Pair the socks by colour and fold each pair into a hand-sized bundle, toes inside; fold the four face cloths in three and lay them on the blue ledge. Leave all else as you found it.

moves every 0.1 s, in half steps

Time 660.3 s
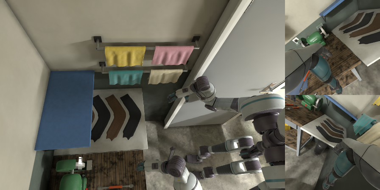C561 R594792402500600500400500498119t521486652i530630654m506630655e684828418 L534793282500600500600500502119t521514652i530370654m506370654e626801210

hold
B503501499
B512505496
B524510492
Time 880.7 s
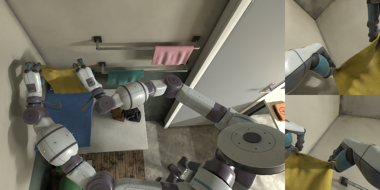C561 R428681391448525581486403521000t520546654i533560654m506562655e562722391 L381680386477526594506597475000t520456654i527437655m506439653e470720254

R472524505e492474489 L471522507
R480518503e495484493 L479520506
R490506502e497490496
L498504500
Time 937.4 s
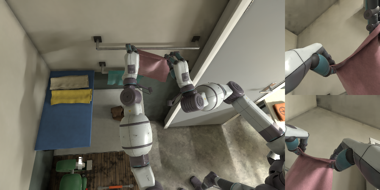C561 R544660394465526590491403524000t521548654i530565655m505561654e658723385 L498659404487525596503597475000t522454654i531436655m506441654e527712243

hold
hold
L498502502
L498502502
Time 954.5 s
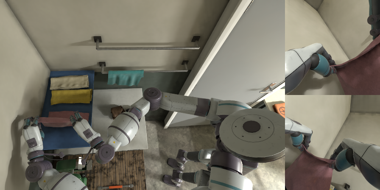C561 R427717333444545569471411535000t522548654i530565655m505561654e534738376 L380715328463545581519589459000t521454654i531436655m506441654e497720215

hold
R500500500
hold
hold
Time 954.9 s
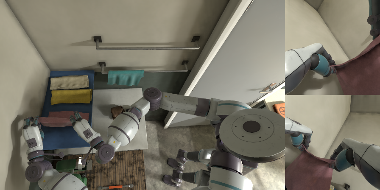C561 R427717333444545569471411535000t522548654i530565655m505561654e534738376 L380715328463545581519589459000t521454654i531436655m506441654e497719215

hold
hold
hold
hold
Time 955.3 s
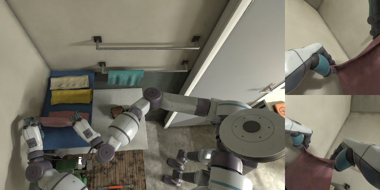C561 R427717333444545569471411535000t522548654i530565655m505561654e534738376 L380715328463545581519589459000t521454654i531436655m506441654e497719215

R500496502e501490504 L500498502
R499494506500500502500e501482508 L501494506500500502500
R500488510502500502500e502482512 L500488510502500502500
R500488512502500502500e502490512 L498488512502500502500
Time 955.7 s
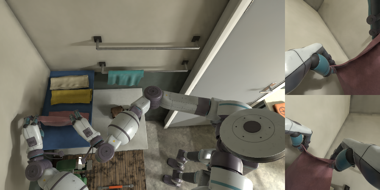C561 R427715334443544570472410534000t522548654i530565655m505561654e534735377 L380714330463544582518590460000t521454654i531436655m506441654e497719216

R499484516502500502500e502492514 L499484516504500501500
R499480518503500504500e503490516 L499478518504500501500
R499478520505500503500 L497478521505500503500
R499480520505500503500 L497480521505500503500
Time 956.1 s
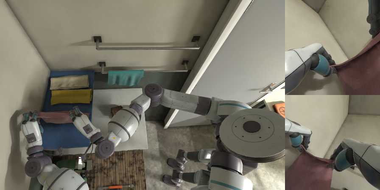C561 R427711338443541571474409531000t522548654i530565655m505561654e535733381 L379709334463541583516591462000t521454654i531436655m506441654e496719219

R497480521505500503500 L499480520504500501500
R497480521503500504500 L499480520506500501500
R499480520503500504500 L499480520507500503500
R499480520505500503500 L497482521505500503500
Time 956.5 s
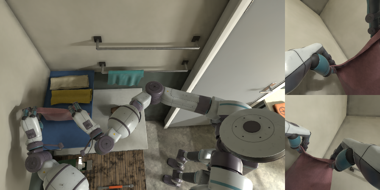C561 R426707342442538572476407529000t521548654i530565655m505561654e535731384 L379705338462537585515593466000t521454654i531436655m506441654e495720223

R497482521505500503500 L497480521505500503500
R497480521505500503500 L498478523504500501500
R500480522505500503500 L497482521504498501500
R500480522e505484519 L497480521505498503500
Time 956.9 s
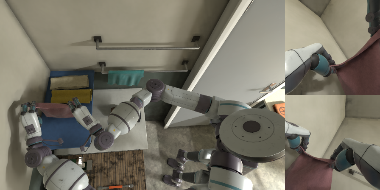C561 R426702347441534573479406526000t521548654i530565655m505561654e536730387 L378701342461534586514594469000t521454654i531436655m506441654e494720228

R499480520503498504500e505484519 L499480520504500501500e497492521
R497478519503498504500 L500478522504500501500
R498476523502500502500 L499474520
R500478524502500502500 L497482521502500502500
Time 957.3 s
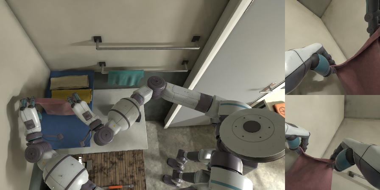C561 R425698352440532574480405525000t521548654i530565655m505561654e538727391 L378696347461532586513595471000t521454654i531436655m506441654e494718232

R500480522505500503500 L498480523504500501500
R497480521 L498482525504500501500
R496484523502500502500 L498484523504500501500
R498486525503500504500 L498484523
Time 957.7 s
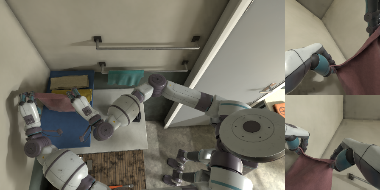C561 R425694356440529574482404522000t521548654i530565655m505561654e539725394 L378692352461529588512596474000t521454654i531436655m506441654e493717238

R500490526 L498490525502498502500
R498492527502500502500e509492519 L498492527502498502500
R497494529502500502500e510490521 L497496531502500502500
R497496531502500502500 L497494531502500502500
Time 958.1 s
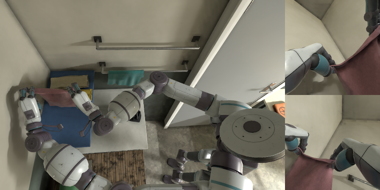C561 R424692362439527575484404521000t521548654i530565655m505561654e541724398 L377690358461527588511596475000t521454654i531436655m506441654e493717244

R497500531 L497500533
R497498529 L497498529502500502500
R498504525 L498504523
R499514518 L499514516
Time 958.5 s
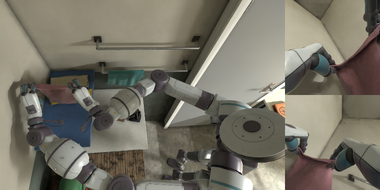C561 R424692368439526575484404521000t521548654i530565655m505561654e542724402 L377690363461526588510597476000t521454654i531436655m506441654e492717251

R499518508 L498518511
R500516500 L499516504498498498500
R500514498 L500516498
R500510498500500498500 L501510496
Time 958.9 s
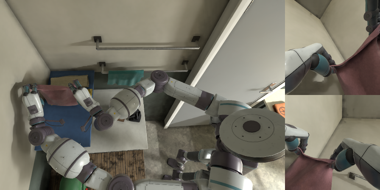C561 R424696369439526575483404521000t521548654i530565655m505561654e543727403 L376695364460527587511596475000t521454654i531436655m506441654e492719251

R502506498 L502506498
L500502500500502500500
hold
L500500502
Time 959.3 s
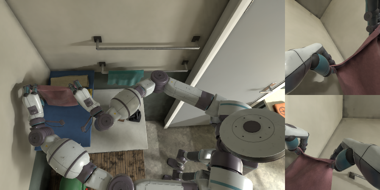C561 R424697369439527575483404521000t521548654i530565655m505561654e543727402 L377695364461527588511596475000t521454654i531436655m506441654e492719252

hold
hold
hold
hold
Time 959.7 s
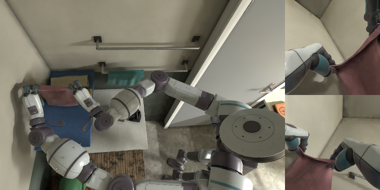C561 R424697368439527575483404521000t521548654i530565655m505561654e543727402 L377695364461527588511596475000t521454654i531436655m506441654e492719252

hold
hold
hold
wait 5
R499500496 L501500496
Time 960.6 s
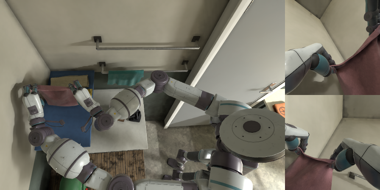C561 R424697369439527575483404521000t521548654i530565655m505561654e543727402 L377695364461527588511596475000t521454654i531436655m506441654e492719252

R500500490 L500500490
R501500484e494494491 L501500482
R502500477498500500500e494494489 L503500479
R502504475498500498500e493498485 L502506475496500499500
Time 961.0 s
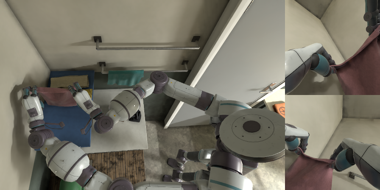C561 R424697366439527575483404521000t521548654i530565655m505561654e542727401 L377695361461527588511596475000t521454654i531436655m506441654e492720248

R502510473495500497500e491504483 L502512473493500497500
R502516475495500495500e491506483 L502514473493500497500
R502522475495500495500e493510483 L502522475493500497500
R502518475495500497500 L502516477495500497500
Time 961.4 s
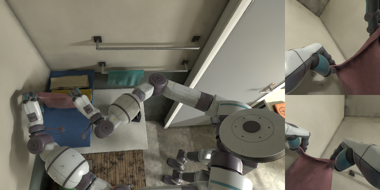C561 R425700359440532573480405525000t521548654i530565655m505561654e540728397 L377699355461532586513595470000t521454654i531436655m506441654e493719241

R502518477495500497500 L502518475495500497500
R502524477495500495500 L502524477493502497500
R502518475495500497500 L502518475
R502518475495500497500 L502516475496500499500
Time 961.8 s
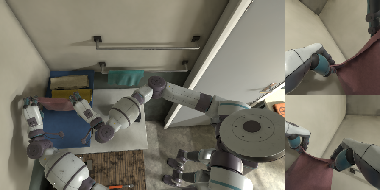C561 R425705354441536572477407528000t521548654i530565655m505561654e539730393 L378703350462536585514593467000t521454654i531436655m506441654e493719235

R502522477495500497500 L502522477493500497500
R502520477495500497500 L502520477493500497500
R502520477495500497500e493504483 L502518477495500497500
R500522478495500497500 L502522477495500497500
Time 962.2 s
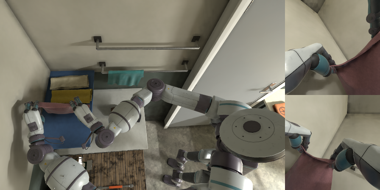C561 R426709349442540571475408531000t521548654i530565655m505561654e538732390 L378708345463540584517592464000t521454654i531436655m506441654e494719230

R501522480497502496500 L500522476494500499500
R500522478497502496500 L503520479494500499500
R502520477495500497500 L503520479495500497500
R503518481495500497500 L501520482495500497500
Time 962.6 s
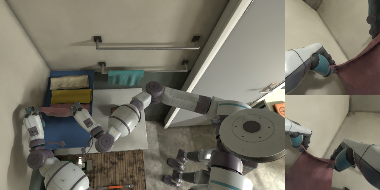C561 R426714345443543570473410534000t521548654i530565655m505561654e536735386 L379712340463543582518590461000t521454654i531436655m506441654e495719225

R502516486497500496500 L502518486
R500514490497500496500 L503512491496502499500
R501510492 L501510492
R501504496
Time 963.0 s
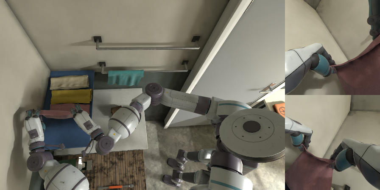C561 R426717343444545570472411535000t521548654i530565655m505561654e536736384 L379715338464545581518589458000t521454654i531436655m506441654e495719223

L500504498
hold
hold
hold
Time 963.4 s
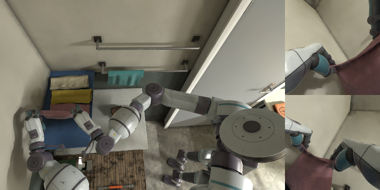C561 R426717343444545570472411535000t522548654i530565655m505561654e536736384 L379715338464546581518589458000t521454654i531436655m506441654e495719223

hold
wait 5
R499500504 L501500504
R498500511498500500500 L500500510
R499502516498500498500 L499502516498498498500
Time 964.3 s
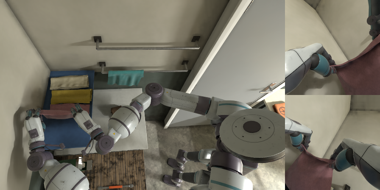C561 R426717344444545569472411535000t522548654i530565655m505561654e536737384 L379715339464546581519589458000t521454654i531436655m506441654e495719224

R499502520e505496517 L498504523
R498504527498500498500e508496521 L499504529496500499500
R497506531495500497500 L497506531
R497508531495500497500 L497504529496500499500
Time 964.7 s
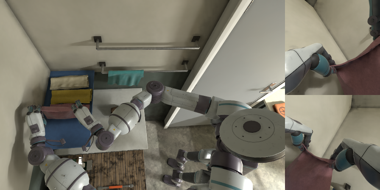C561 R426718350445548568470412537000t522548654i530565655m505561654e537736388 L378716345464548580520588456000t521454654i531436655m506441654e494718228

R496508527495498497500 L497510529
R496510525 L496508527496500499500
R496510527497500496500 L498510523496498499500
R498516525495500497500 L498514525494498499500
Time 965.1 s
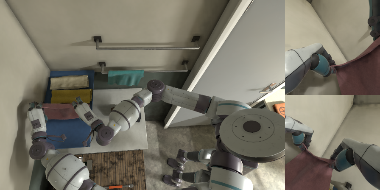C561 R425720355446551567468414539000t522548654i530565655m505561654e539738392 L378719351465551578521586454000t521454654i531436655m506441654e493717234

R498516525495500497500 L498518523493500497500
R498520523495500497500 L498518525
R498520523495500497500e507506515 L498520525496500499500
R498522523495500497500 L498524523494500499500
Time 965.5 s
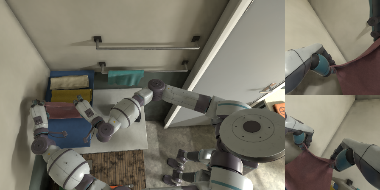C561 R425725360447554565466416542000t522548654i530565655m505561654e541741395 L377723356466554577522584450000t521454654i531436655m506441654e493717239

R498522523497500496500 L497520519493500497500e500492522
R497522521497500496500 L499520520495500497500e500492524
R499522520495500497500 L499522520496498499500
R497522521495500497500 L497524521496498499500
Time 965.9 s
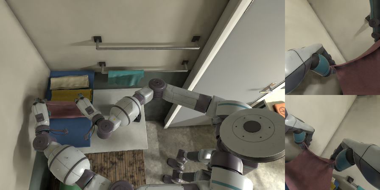C561 R424729364448557564464418544000t522548654i530565655m505561654e542742397 L377728360466557575523582448000t521454654i531436655m506441654e493716244

R497524519495500497500 L498524523493500497500
R497522521495500497500 L497522521493500497500
R497522521495500497500 L497520521493500497500
R499522520495500497500 L499524520
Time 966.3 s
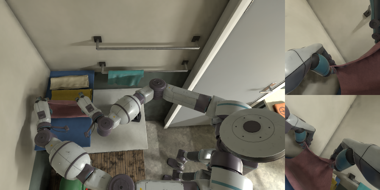C561 R424735368450560562462420547000t522548654i530565655m505561654e544745400 L377733364468561572525579444000t521454654i531436655m506441654e493717250

R499522518495500497500 L499522518496500499500
R499520516495500497500 L499522516495500497500
R498518512497500496500e504502510 L498516514496500499500
R498512511497500496500 L497512509496500499500
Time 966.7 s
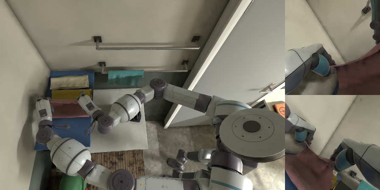C561 R424739372451563560460423549000t522548654i530565655m505561654e545747401 L376737367469564571526577442000t521454654i531436655m506441654e493718254

R499508506 L499510506
R500502502
hold
L500502500
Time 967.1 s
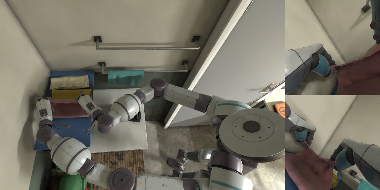C561 R424740372452564560460423549000t522548654i530565655m505561654e545748402 L376738368469564570526577441000t521454654i531436655m506441654e493718256

hold
hold
R498504502498500500500 L500504502
R499510504498500498500 L500510502498500498500
R501516504497500496500 L501516504496500499500
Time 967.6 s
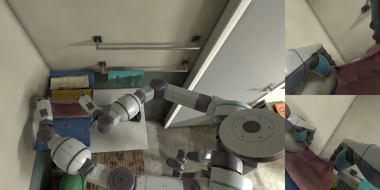C561 R423741373452565559459424550000t522548654i530565655m505561654e546748402 L376739368469565570527576441000t521454654i531436655m506441654e493719257

R501518504495500497500 L501516504496500499500
R498518502495500497500 L501518504493500497500
R498518500495500495500 L498516500493500497500
R501514494493500493500 L499512494491500497500
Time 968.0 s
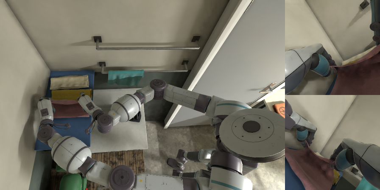C561 R423744373454568557457426552000t522548654i530565655m505561654e546750402 L376743369470568567528573438000t521454654i531436655m506441654e493718259

R502508486491500493500 L502510486489500496500
R500504476491500493500 L502504477489500494500
R501504471491500493500 L501504471489498494500
R502504473490500491500e491494483 L501504471489500496500
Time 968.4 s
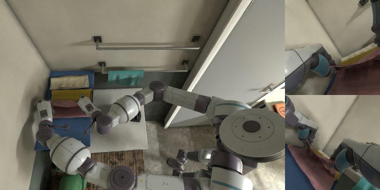C561 R424746369457573553454431557000t522548654i530565655m505561654e544751398 L376744365472573563530568433000t521454654i531436655m506441654e493714256

R502506473490500491500e491494485 L502506473489500496500
R502504475491500493500e491496483 L502506477489500496500
R502508477493500493500 L503506479489500496500
R501504482493500495500 L501504482491500495500
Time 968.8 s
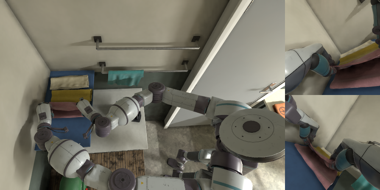C561 R424748363461579548450438561000t522548654i530565655m505561654e543750395 L377746359475579556532562428000t521454654i531436655m506441654e493710253

R501504484493500495500 L501504482491500495500
R500504488495500495500 L502504488
R499502492 L501502492496500499500
R499502496498500498500
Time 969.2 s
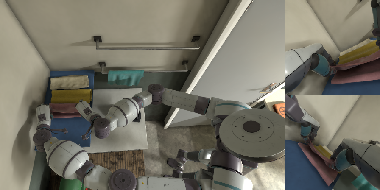C561 R424748360464581545448442563000t522548654i530565655m505561654e542750392 L377747356476582553533558426000t521454654i531436655m506441654e493708253

hold
hold
hold
hold
R500500498 L500500498i498521491
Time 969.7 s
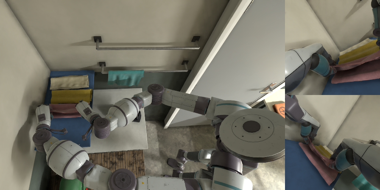C561 R425749360464582545448443564000t522548654i530565655m505561654e542750392 L377747356476582552534557425000t521454654i531436655m506441654e493708253

Rt502524490i499484493m502495497 Lt503474490i498516493m500504497
R501500496t501507496i499499498m501507499 L502500498t501491495i500501498m499492499
Rt500491499i499512500m501511499 L502500498t501507498i501487500m500482500
Rt500487500i499515500m500517501 L499500496t500512500i500485501
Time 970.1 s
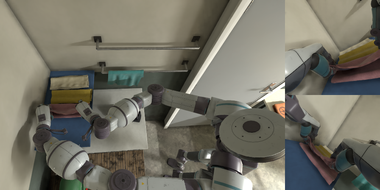C561 R425749360464582545448443564000t521547652i530569655m506567653e541750392 L377747355476582552534557425001t521454652i530432655m506432653e493708252

R500500498t500485500i500515499m500516501 L499500496t501514501i500483500m500486501
R499500496t500493500i500507499m500509501 L499500496t500507501i500493499m500493501
Rt500498500i500501500 Lt500501500i500499499m500497500
Rm500499500
